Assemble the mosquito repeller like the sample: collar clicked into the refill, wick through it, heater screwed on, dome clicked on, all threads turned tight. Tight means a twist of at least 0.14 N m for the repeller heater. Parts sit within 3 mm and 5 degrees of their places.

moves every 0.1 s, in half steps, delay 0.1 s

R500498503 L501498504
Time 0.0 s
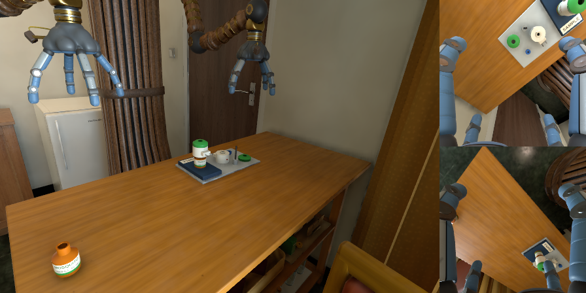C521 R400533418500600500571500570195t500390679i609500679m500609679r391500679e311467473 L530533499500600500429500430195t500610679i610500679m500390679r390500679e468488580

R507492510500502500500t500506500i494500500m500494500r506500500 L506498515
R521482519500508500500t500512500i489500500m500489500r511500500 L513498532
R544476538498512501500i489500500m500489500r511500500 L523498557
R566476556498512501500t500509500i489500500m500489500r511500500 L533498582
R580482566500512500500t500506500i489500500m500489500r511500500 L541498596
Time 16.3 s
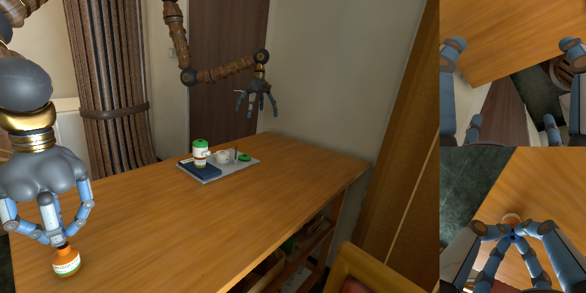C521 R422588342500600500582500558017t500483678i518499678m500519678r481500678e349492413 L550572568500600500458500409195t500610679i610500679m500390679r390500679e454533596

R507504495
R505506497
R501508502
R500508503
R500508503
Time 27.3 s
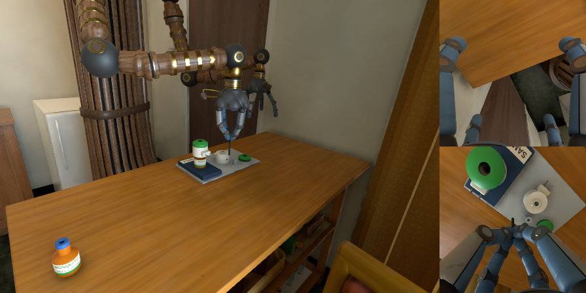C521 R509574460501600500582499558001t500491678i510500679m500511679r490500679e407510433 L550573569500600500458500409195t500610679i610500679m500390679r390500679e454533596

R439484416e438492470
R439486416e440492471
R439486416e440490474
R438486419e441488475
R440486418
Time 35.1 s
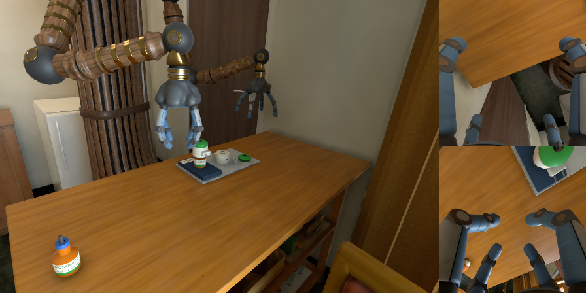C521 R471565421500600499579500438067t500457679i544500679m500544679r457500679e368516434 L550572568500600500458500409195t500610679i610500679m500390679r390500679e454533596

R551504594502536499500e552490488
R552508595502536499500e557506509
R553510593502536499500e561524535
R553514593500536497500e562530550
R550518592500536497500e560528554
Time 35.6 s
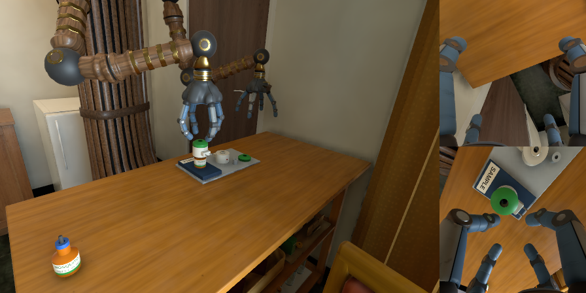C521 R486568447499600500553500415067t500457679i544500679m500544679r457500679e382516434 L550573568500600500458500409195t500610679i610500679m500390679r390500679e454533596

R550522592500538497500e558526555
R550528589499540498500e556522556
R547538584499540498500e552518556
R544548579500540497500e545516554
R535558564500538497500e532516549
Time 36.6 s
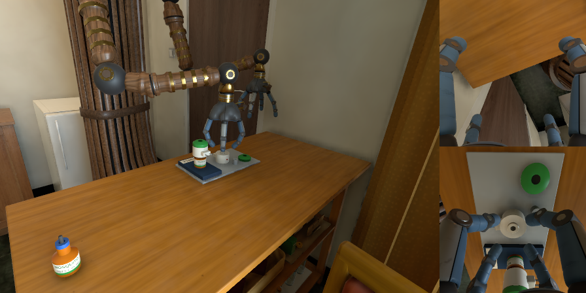C521 R505590480499600500494500400067t500457679i544500679m500544679r457500679e403526459 L550573569500600500458500409195t500610679i610500679m500390679r390500679e454533596

hold
R499498498499500498500
hold
R498500501
R496512501500494500500
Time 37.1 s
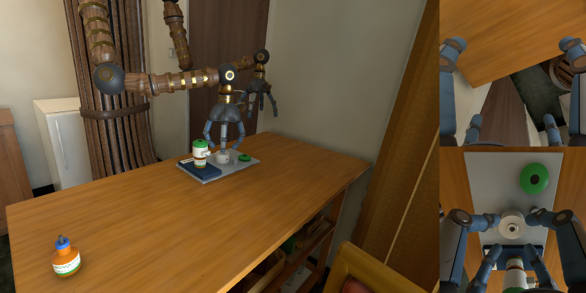C521 R505590479500600500494500400067t500457679i544500679m500544679r457500679e402527460 L550573569500600500458500409195t500610679i610500679m500390679r390500679e454533596

R494526499500490500500
R494532499500492500500
R497532500
R498524501
R498514501
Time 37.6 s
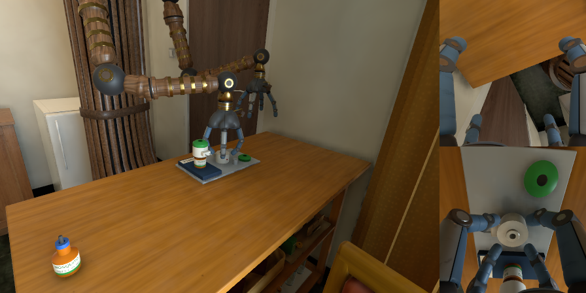C521 R504598479500600500499500400067t500457679i544500679m500544679r457500679e402527461 L550573569500600500458500409195t500610679i610500679m500390679r390500679e454533596

R497506500
hold
hold
R498498501
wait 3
R496500498
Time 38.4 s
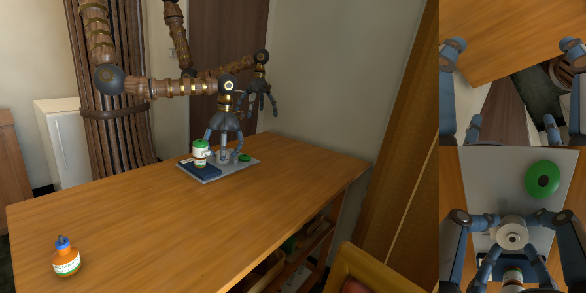C521 R505599479500600500499500400067t500457679i544500679m500544679r457500679e402527461 L550573569500600500458500409195t500610679i610500679m500390679r390500679e454533596

hold
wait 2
Rt500506500i495500500m500494500r506500500
hold
Rt500506500i495500500r506500500
Rt500506500i495500500m500494500r506500500
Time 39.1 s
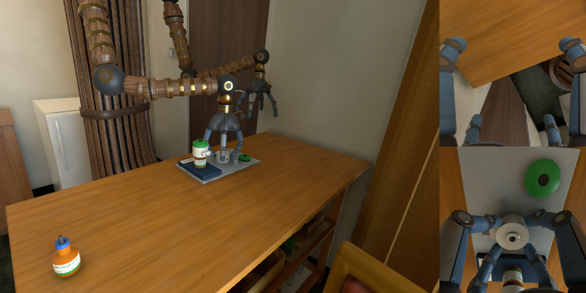C521 R504600479500600500499500400060t500461679i541500679m500540679r460500679e401528461 L550573569500600500458500409195t500610679i610500679m500390679r390500679e454533596

Rt500506500i495500500m500494500r506500500
Rt500503500i495500500m500494500r506500500
Rt500506498i494500498m500493497r507500497
Rt500515493i480500491m500479490r521500490
Rt500524487i468500482m500467481r533500481
Rt500527485i464500479m499464479r536500479
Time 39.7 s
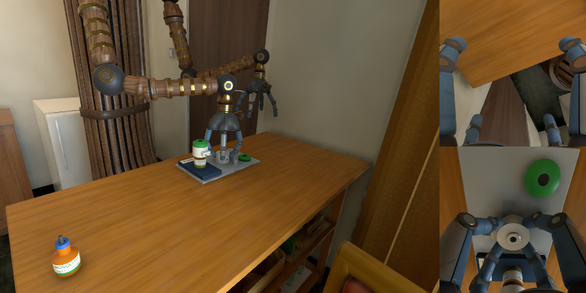C521 R504599479500600500499500400052t500465680i536500679m500536680r465500680e401528461 L550573569500600500458500409195t500610679i610500679m500390679r390500679e454533596

R498486501t500526486i465500480r535499480e505494489
R498468501i466500481e507492485
R497442500500498500500t500525487e508492484
R497416500500496500500e512488479
R492406489500484500500e510482466
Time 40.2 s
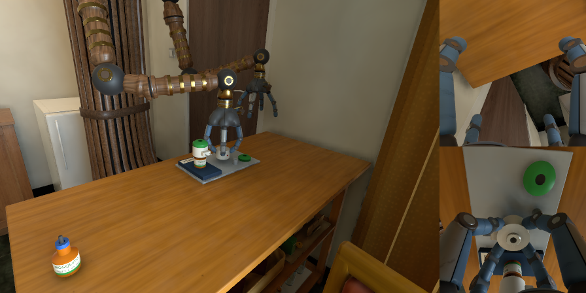C521 R504593479500600500500500400049t500467679i535500678m500535679r466501679e401527459 L550573569500600500458500409195t500610679i610500679m500390679r390500679e454533596

R482410471500464500500e503476452
R468424451501448502500e489474439
R458440434501444502500e476472434
R452454421500444503500e466470431
R449464416500444503500e459466431
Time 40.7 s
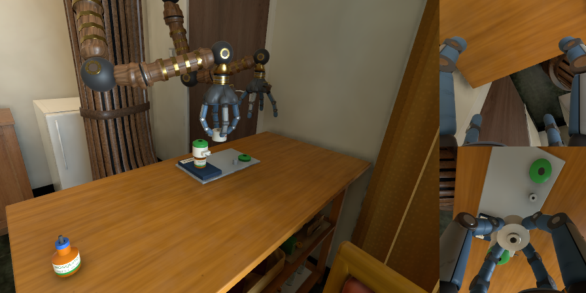C521 R499571469501600500534499406049t500467679i535500678m500535679r466501679e398522447 L550573569500600500458500409195t500610679i610500679m500390679r390500679e454533596

R447472415501446502500e452464431
R446478413501448502500e448460434
R445482411500450503500e448458436
R445486411500450503500e447456439
R448490412501450502500e445454443
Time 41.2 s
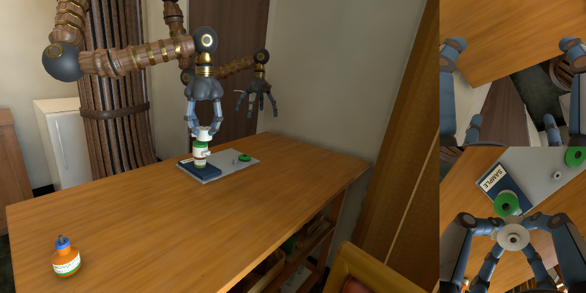C521 R484564445501600500576499435049t500467679i535500678m500535679r466501679e382512429 L550572569500600500458500409195t500610679i610500679m500390679r390500679e454533596

R448490412500452500500e445450446
R446492413498454501500
R446496413498452501500
R446498413500452500500
R446498413501454502500
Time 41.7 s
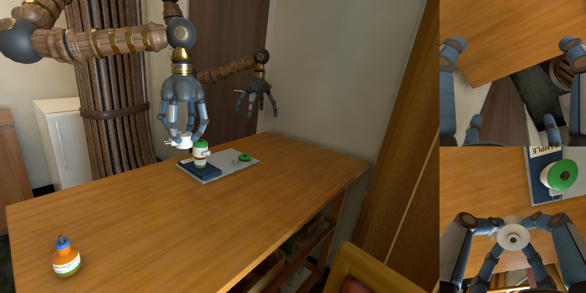C521 R470562421501600500597499476049t500467679i535500678m500535679r466501679e365499416 L550572568500600500458500409195t500610679i610500679m500390679r390500679e454533596

R446500413500454503500e457446467
R446502413498452501500e457446469
R447502415500452500500e458450475
R447504415500452500500e463454479
R447506415500452500500e470456482
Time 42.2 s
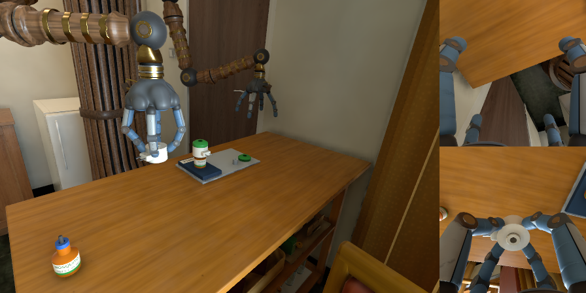C521 R455563396500600500598500522049t500467679i535500678m500535679r466501679e351485408 L550572568500600500458500409195t500610679i610500679m500390679r390500679e454533596

R447508415498452501500e472460485
R447508415497452500500e478464486
R447510415499452498500e481466487
R447512415500450500500
R447514417498448501500
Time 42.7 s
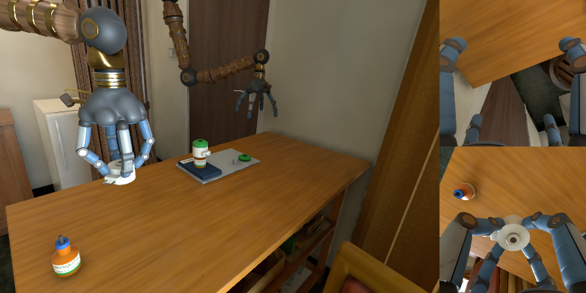C521 R441566371500600500578499563049t500467679i535500678m500535679r466501679e343474404 L550573568500600500458500409195t500610679i610500679m500390679r390500679e454533596

R450516418497446500500
R450520418497444500500
R452522424497444500500
R460526435497444500500e518490490
R471526455497452500500e520494491
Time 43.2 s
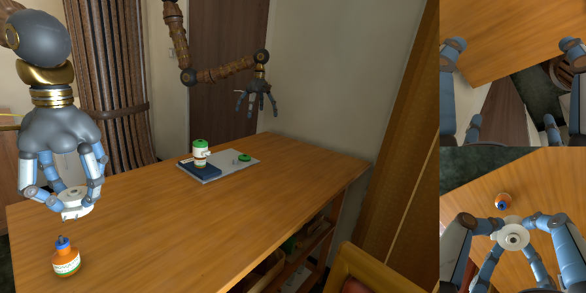C521 R427573348500600500536499593049t500467679i535500678m500535679r466501679e343469401 L550572568500600500458500409195t500610679i610500679m500390679r390500679e454533596

R483522475498464501500
R491514491498478501500
hold
R500498503499498498500
hold
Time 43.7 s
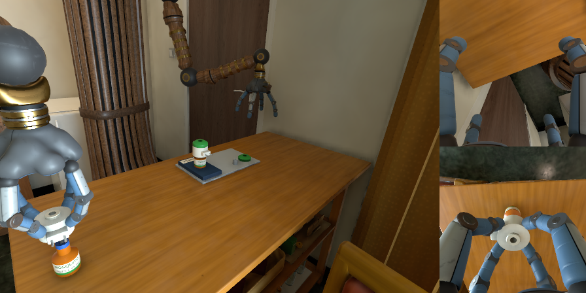C521 R422578341500600500507500600049t500467679i535500678m500535679r466501679e345468400 L550573568500600500458500409195t500610679i610500679m500390679r390500679e454533596

R498496504
R501504504498498501500t500530483i460500475m499458474r541499474
R503520505498496501500t500531482i458500474m499456473r543499473
R505528504500496500500m499456472
R502528503
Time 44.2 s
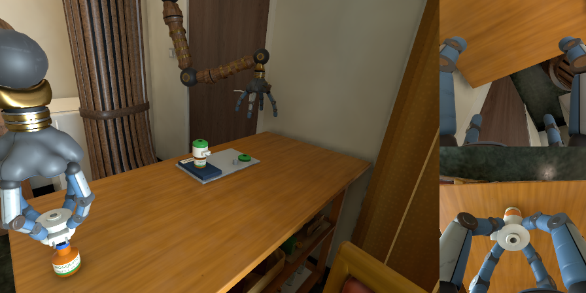C521 R423580341500600500505500600049t500467679i535500678m500535679r466501679e346470401 L550572568500600500458500409195t500610679i610500679m500390679r390500679e454533596

R500528503
R498532504
R498530504
R498522504
R498518504498522501500e512532514
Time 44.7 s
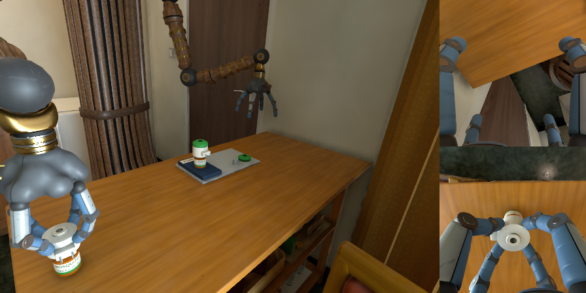C521 R423589341500600500505500600048t500467678i535501678m500535678r466501678e350475402 L550572568500600500458500409195t500610679i610500679m500390679r390500679e454533596

R497518502500560500500e509564533
R497518502500588500500e507564534
R497518502500598500500e509544523
R497518502500600500500e510534518
R496518505500600500500e511534519
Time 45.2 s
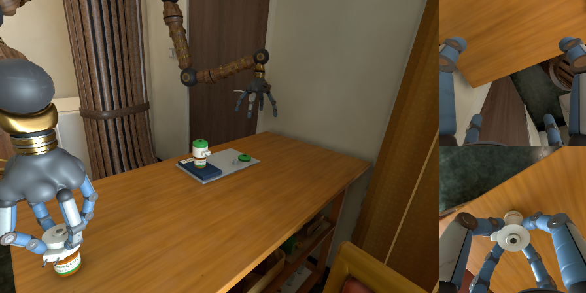C521 R423589341501600500558500581048t500467678i535500678m500535678r466501678e350485408 L550573569500600500458500409195t500610679i610500679m500390679r390500679e454533596

R496518505500600500500e510530518
R496518505500598500500
R498518504500598500500
R498518504500600500500
R498518504500600500500e517528517
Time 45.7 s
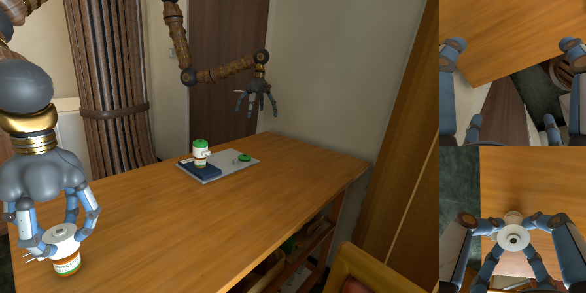C521 R423589341501600500600499501048t500467678i535500678m501535678r466501678e351492412 L550573569500600500458500409195t500610679i610500679m500390679r390500679e454533596

R498518504500598500500e519526516
R498518504500600500500e518528519
R498518504500602500500e519530521
R498518504500602500500e521530519
R498518504500602500500e522530521
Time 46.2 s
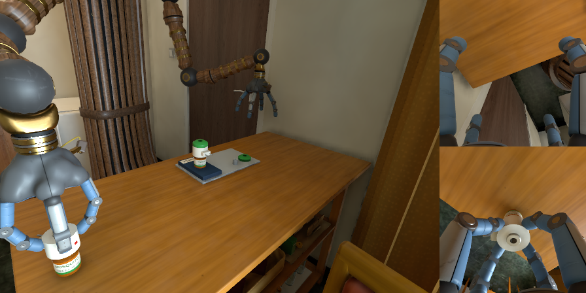C521 R423589341500600500559500419048t500467678i535500678m501535678r466501678e354498417 L550573569500600500458500409195t500610679i610500679m500390679r390500679e454533596

R500518503500598500500e522528521
R498518504500564500500
R498518504500524500500
hold
hold
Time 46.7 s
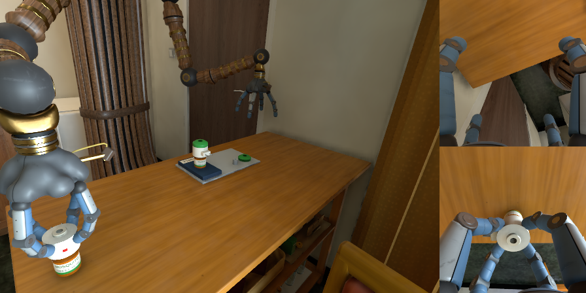C521 R423589342500600500496500400048t500467678i535500678m500535678r466501678e357503421 L550573569500600500458500409195t500610679i610500679m500390679r390500679e454533596

R498506504t500518491i475500488m500474487r526500487
R498496504t500502499i497500499m500497499r503500499
R500496503t500499500i501500500m500501500r499500500
R500496503t500499500i501500500r499500500
R498496504t500499500i501500500m500501500r499500500
R498494504t500498500i502500500m500501500r498500500
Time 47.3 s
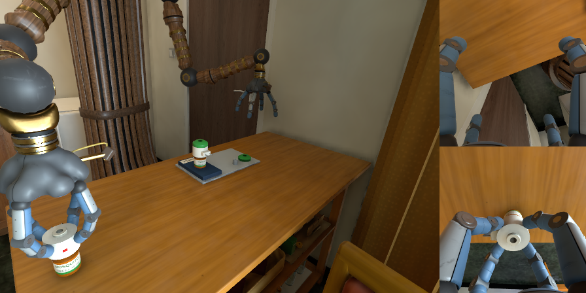C521 R423589342500600500496500400053t500465679i537500678m501538679r464501679e356504421 L550572568500600500458500409195t500610679i610500679m500390679r390500679e454533596

R498486501t500492500i507500500m500507500r492500500
R498478501500494500500t500492500i508500500m499508500r492499500
R498476501500456500500t500494500i505500500m499505500r494499500
R500482503500416500500t500498500i501500500r498499500e484470477
R498488504500400500500m500499500e482466474
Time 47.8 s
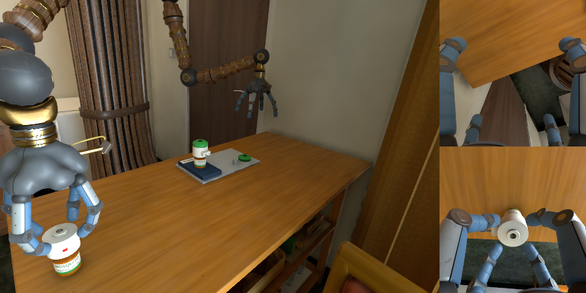C521 R423585342500600500511500401068t500456679i544500678m500545679r456500679e355502420 L550572568500600500458500409195t500610679i610500679m500390679r390500679e454533596

R497494502500398500500e487468475
R500496503500400500500
R500496503500400500500
R500498503500400500500e494470477
R498498501500400500500
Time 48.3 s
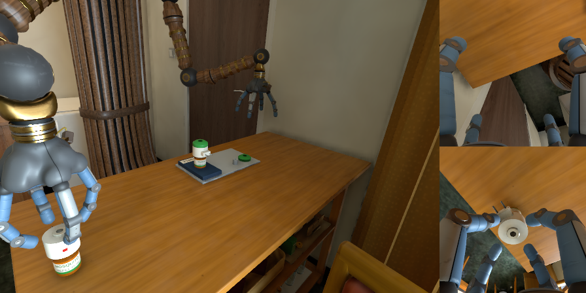C521 R423584342500600500588500452068t500456679i544500678m500544679r456500679e350495415 L550572568500600500458500409195t500610679i610500679m500390679r390500679e454533596

R498496501502400499500
R500496503502400499500e501470480
R500496503500400500500
R498498504500402500500
R498500504500404500500e503476483
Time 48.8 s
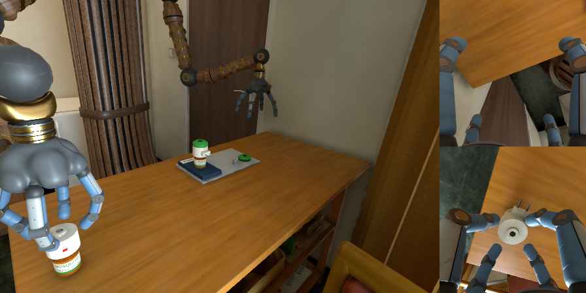C521 R423584342500600500589500545068t500456679i544500678m500544679r456500679e348486410 L550572568500600500458500409195t500610679i610500679m500390679r390500679e454533596

R500502503500404500500
R498504501499404498500
R500508503499406498500e508470480
R500504503500436500500e509472481
R500498503500476500500
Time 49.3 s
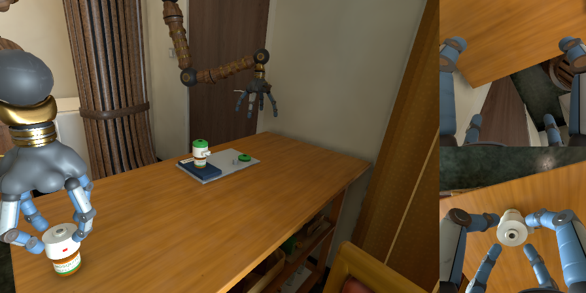C521 R423586342500600500518500598068t500456679i544500678m500544679r456500679e347480405 L550572568500600500458500409195t500610679i610500679m500390679r390500679e454533596

hold
hold
hold
hold
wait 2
R499496506
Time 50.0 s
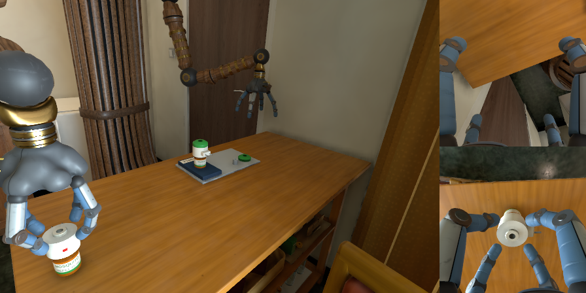C521 R423586342500600500507500600068t500456679i544500678m500544679r456500679e347478404 L550572568500600500458500409195t500610679i610500679m500390679r390500679e454533596

hold
R500498503
hold
R500500503t500505500i497500500m500496500r505500500
R498504501i496500500m500495500
R498506501t500505500m500495500r505500500
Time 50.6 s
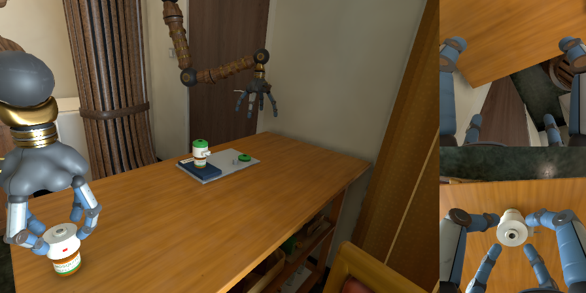C521 R423586342500600500508500600067t500457679i543500678m500543679r457500679e347478405 L550572568500600500458500409195t500610679i610500679m500390679r390500679e454533596

R500504503t500505500i496500501m500495500r505500500
R500500503t500505500i496500500m500495500r505500500
Rt500502500i496500500m500495500r505500500
Rt500499500i495500500m500498500r506500500
Ri495500500m500500499r500500499
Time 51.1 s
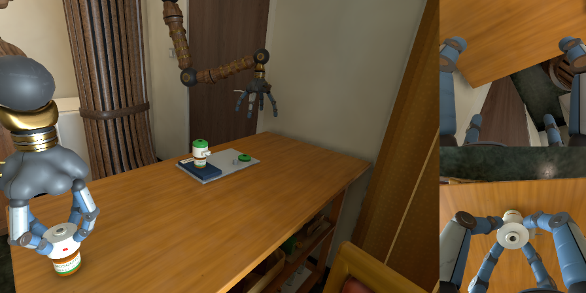C521 R423588342500600500508500600053t500463679i537500679m500536679r464500679e348479405 L550572568500600500458500409195t500610679i610500679m500390679r390500679e454533596

Rt500511496i487500495m500486494r514500494
R500500503t500523489i471500484m500469484r531500483
R500506503500516500500t500532482i458500472m500456473r545500472
R498512504500554500500t500531483i458500473r544500472
R496516505500584500500m500457473e512524511
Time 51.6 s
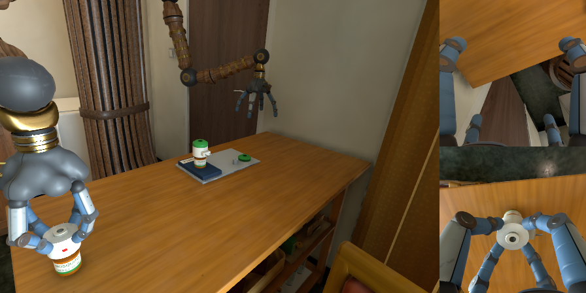C521 R423588342500600500512500599049t500466678i534500678m500534678r465500678e348480405 L550572568500600500458500409195t500610679i610500679m500390679r390500679e454533596

R496518505500596500500e512526511
R498518504500600500500i460499475e512528514
R498516504501600502500
R498516504501598502500
R498516504500598500500
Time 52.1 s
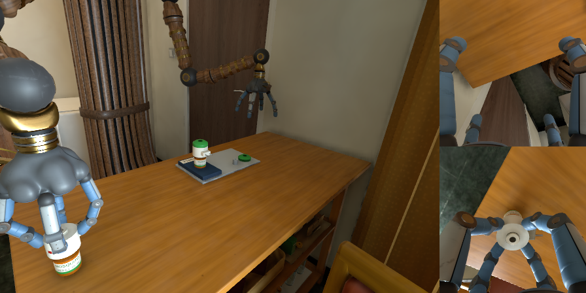C521 R423589342500600500589500546049t500466678i534500677m500534678r466500678e349485408 L550573569500600500458500409195t500610679i610500679m500390679r390500679e454533596

R496516505500598500500e513530518
R498516504500598500500e515526514
R498516504500600500500e516528516
R498516504502602499500e517532520
R498516504502604499500e519532521
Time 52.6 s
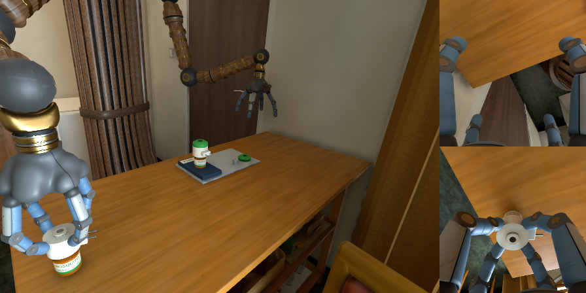C521 R423589342500600499594499465049t500466678i534500678m500534678r466500678e351492413 L550573569500600500458500409195t500610679i610500679m500390679r390500679e454533596

R498518504500604500500e519532521
R496516505501602502500e519530521
R498516504500602500500e519530521
R498516504500604500500e521530522
R496516505500604500500e522530521
